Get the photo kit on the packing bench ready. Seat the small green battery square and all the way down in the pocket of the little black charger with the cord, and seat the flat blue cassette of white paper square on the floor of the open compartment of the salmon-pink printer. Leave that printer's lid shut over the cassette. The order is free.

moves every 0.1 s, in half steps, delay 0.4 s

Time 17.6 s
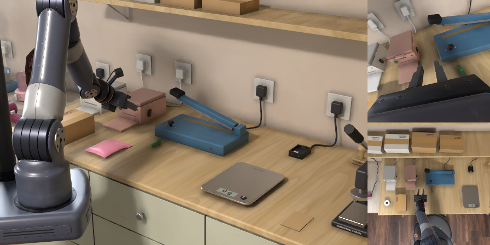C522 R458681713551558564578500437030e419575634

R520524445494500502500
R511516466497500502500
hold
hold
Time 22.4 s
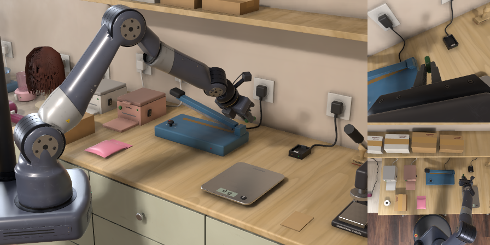C522 R559678678549570551572501430013e468590617

R578550492502490496500
R563552511
R544544524500498497500
R526532526
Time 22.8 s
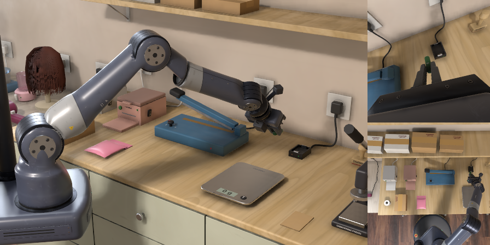C522 R578686673545570555577501436013e480603615

R510514515500500500500
R501504504
hold
hold
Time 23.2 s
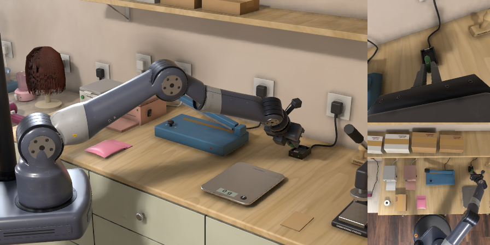C522 R591697677544569558580500440013e491626617

hold
hold
R497496500
hold
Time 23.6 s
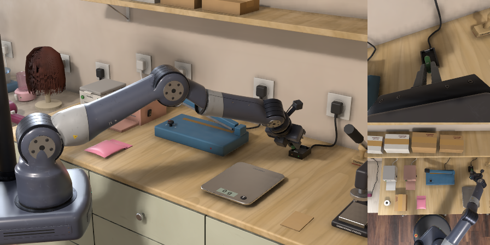C522 R592698678543569557580500440013e492628617

R499496498
hold
hold
R505500506498500501500
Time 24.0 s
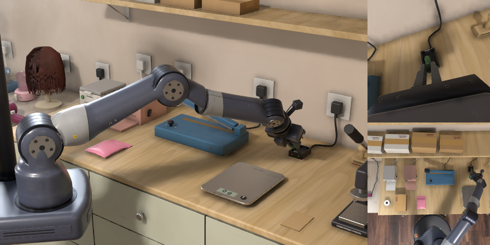C522 R591698678543569557580500440013e492627617

R514504514497502502500
R516506518
R514504514497502500500
R507508509
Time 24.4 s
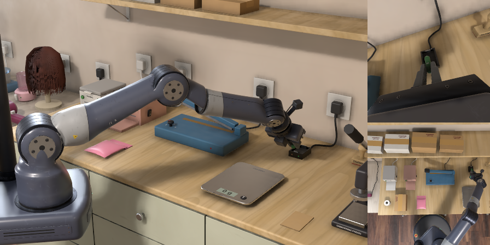C522 R592698678543570557580500440013e492627617

R504510505498500501500
R503508500
R499506498
R499502498
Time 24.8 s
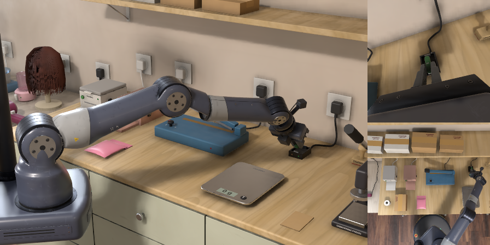C522 R595700682543572555579500439013e493638620

R500498500
R501498502
R500498503502500499500
R498502501505500496500
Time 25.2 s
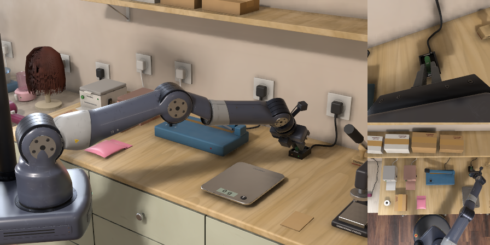C522 R596702682542572555579500439013e494641621

R500504500509500493500
R499508498511500491500
R499510498511500491500
R498506497
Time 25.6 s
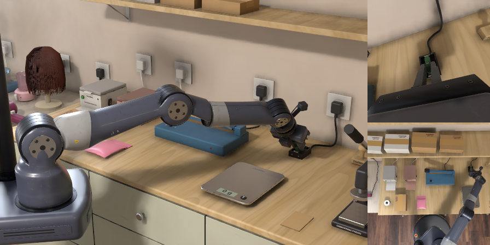C522 R596702683543571555579500439013e494643621

hold
hold
R496502498500500500500
R496504498
